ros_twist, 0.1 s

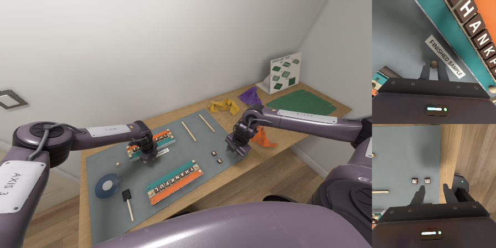R 381 -340 947, 0 0 -100, -94 -33 0, 47. L 507 91 847, 0 0 -100, 85 -53 0, 18. Base. Head -14 50. Camera 132 -22 1577, 62 -16 -77, -25 -97 0

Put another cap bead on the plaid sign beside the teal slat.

right_twist: {linear: {x: 0.000, y: 0.000, z: 0.000}, angular: {x: 0.00, y: 0.00, z: 0.00}}
right_gripper: {position: 0.047}
left_twist: {linear: {x: -0.233, y: 0.057, z: 0.079}, angular: {x: 0.00, y: -0.01, z: -1.04}}
left_gripper: {position: 0.000}
cmd_vel: {linear: {x: 0.000, y: 0.000}, angular: {z: 0.00}}
head: {pan: 0.00, tilt: 0.00}
